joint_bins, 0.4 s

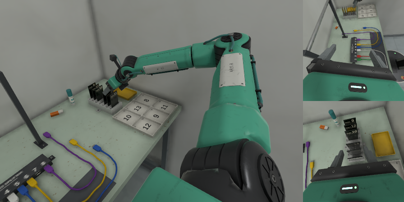R joints -45 103 30 98 -101 33 27, 646 -568 132, 67 0 -74, 0 -100 0, 65. L joints 68 35 -42 99 101 -79 135, 615 82 314, 9 -80 -60, -96 9 -26, 110. Torso joints 594. Camera 101 -76 580, 42 -68 -59, -85 -53 0

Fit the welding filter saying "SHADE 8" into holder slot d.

112 141 126 118 129 110 135 151 128 128 128 128 128 128 128 255 128
